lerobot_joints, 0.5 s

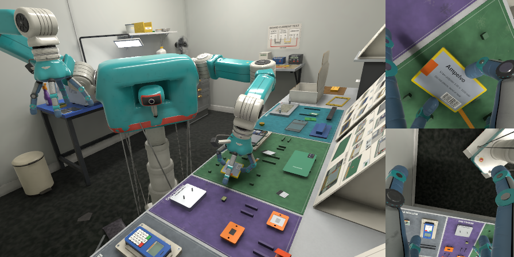R joints 145 80 -122 114 -52 83 137, 371 -297 288, 1 0 -100, 0 100 0, 126, tips 0 -73 123, 72 0 123, 0 72 123, -72 0 123. L joints 81 43 -79 76 -77 80 -89, 516 164 35, -15 -15 -98, -70 -68 21, 50, tips 0 33 114, 88 0 115, 0 -30 112, -88 0 115. Torso joints 423. Base. Camera 1071 -146 447, -88 29 -39, 34 94 -7
{"right_j1.pos": 144.6, "right_j2.pos": 80.4, "right_j3.pos": -122.2, "right_j4.pos": 114.4, "right_j5.pos": -52.0, "right_j6.pos": 83.1, "right_j7.pos": 136.6, "right_grip.pos": 100, "right_thumb_x.pos": 0.0, "right_thumb_y.pos": -72.6, "right_thumb_z.pos": 123.2, "right_index_x.pos": 72.4, "right_index_y.pos": 0.0, "right_index_z.pos": 123.3, "right_middle_x.pos": 0.0, "right_middle_y.pos": 72.4, "right_middle_z.pos": 123.3, "right_ring_x.pos": -72.4, "right_ring_y.pos": 0.0, "right_ring_z.pos": 123.3, "left_j1.pos": 81.3, "left_j2.pos": 42.7, "left_j3.pos": -79.0, "left_j4.pos": 75.6, "left_j5.pos": -77.0, "left_j6.pos": 79.9, "left_j7.pos": -88.9, "left_grip.pos": 39, "left_thumb_x.pos": 0.0, "left_thumb_y.pos": 33.0, "left_thumb_z.pos": 113.6, "left_index_x.pos": 88.1, "left_index_y.pos": 0.0, "left_index_z.pos": 115.1, "left_middle_x.pos": 0.0, "left_middle_y.pos": -30.1, "left_middle_z.pos": 111.7, "left_ring_x.pos": -88.2, "left_ring_y.pos": 0.0, "left_ring_z.pos": 115.0, "t1.pos": 422.9, "forward.pos": 0.0, "left.pos": 0.0, "turn_left.pos": 0.0}

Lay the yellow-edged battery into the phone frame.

{"right_j1.pos": 144.5, "right_j2.pos": 80.3, "right_j3.pos": -122.5, "right_j4.pos": 114.7, "right_j5.pos": -52.2, "right_j6.pos": 82.6, "right_j7.pos": 136.7, "right_grip.pos": 100, "right_thumb_x.pos": 0.0, "right_thumb_y.pos": -72.5, "right_thumb_z.pos": 123.2, "right_index_x.pos": 72.3, "right_index_y.pos": 0.0, "right_index_z.pos": 123.3, "right_middle_x.pos": 0.0, "right_middle_y.pos": 72.3, "right_middle_z.pos": 123.3, "right_ring_x.pos": -72.3, "right_ring_y.pos": 0.0, "right_ring_z.pos": 123.3, "left_j1.pos": 80.7, "left_j2.pos": 62.1, "left_j3.pos": -82.2, "left_j4.pos": 103.7, "left_j5.pos": -83.9, "left_j6.pos": 69.5, "left_j7.pos": -32.0, "left_grip.pos": 27, "left_thumb_x.pos": 0.0, "left_thumb_y.pos": 25.3, "left_thumb_z.pos": 109.4, "left_index_x.pos": 80.6, "left_index_y.pos": 0.0, "left_index_z.pos": 119.9, "left_middle_x.pos": 0.0, "left_middle_y.pos": -19.1, "left_middle_z.pos": 106.7, "left_ring_x.pos": -80.7, "left_ring_y.pos": 0.0, "left_ring_z.pos": 119.9, "t1.pos": 425.7, "forward.pos": -0.1, "left.pos": 0.0, "turn_left.pos": 0.0}
